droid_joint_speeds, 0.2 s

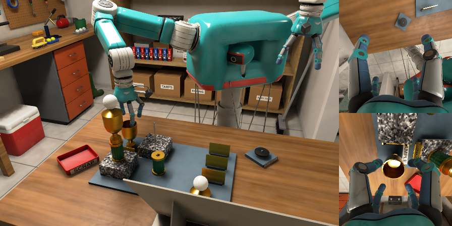R joints 88 125 -106 122 97 -70 89, 248 -550 139, -1 -1 -100, 21 -98 1, 74, tips 0 -44 123, 43 0 123, 0 43 123, -43 0 123. L joints 115 26 -73 75 -65 98 -14, 418 -19 348, 0 0 -100, 0 -100 0, 126, tips 0 73 123, 73 0 123, 0 -73 123, -73 0 123. Torso joints 478. Camera 1047 -614 586, -84 23 -48, 28 96 -2

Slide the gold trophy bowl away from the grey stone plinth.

[-0.06, -0.04, -0.07, 0.05, -0.07, 0.13, 0.06, 0.41, 0.000, 0.000, 0.000, 0.000, 0.000, 0.000, 0.000, 0.000, 0.000, 0.000, 0.000, 0.000, 0.00, 0.00, 0.00, 0.00, 0.00, 0.00, 0.00, 0.00, 0.000, 0.000, 0.000, 0.000, 0.000, 0.000, 0.000, 0.000, 0.000, 0.000, 0.000, 0.000, 0.000]
